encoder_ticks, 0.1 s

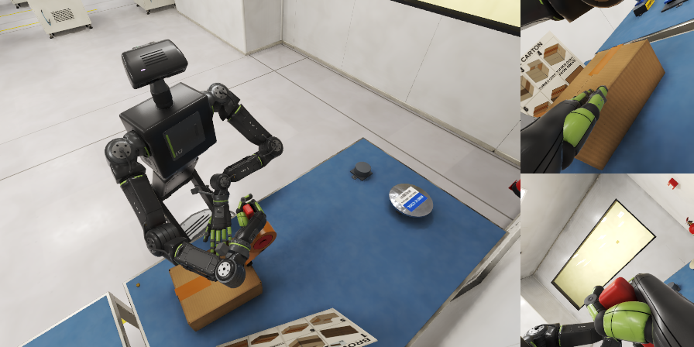R joints 53 15 -22 61 131 -96 12, 465 -64 1175, -85 52 5, 51 83 23, 0, tips 51 67 95, 19 34 75, 5 32 75, -8 29 74, -19 28 73. L joints 49 16 -88 116 14 -66 53, 343 -118 873, 12 -14 -98, -65 74 -19, 30, tips 55 -104 74, 27 -144 96, 5 -154 102, -18 -144 99, -40 -123 85. Torso joints 461. Base. Camera 844 -395 1851, -45 49 -75, 76 65 -3
2655,2223,1794,2748,3542,951,2180,0,51,67,95,19,34,75,5,32,75,-8,29,74,-19,28,73,2608,2234,1052,3366,2208,1298,2647,30,55,-104,74,27,-144,96,5,-154,102,-18,-144,99,-40,-123,85,461,0,0,2048

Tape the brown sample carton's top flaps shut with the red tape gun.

2657,2223,1794,2744,3540,948,2174,0,48,76,88,20,34,73,5,32,72,-8,28,71,-18,27,70,2612,2228,1051,3353,2235,1285,2643,15,55,-104,74,27,-144,96,2,-141,114,-17,-145,97,-41,-123,84,461,0,0,2048
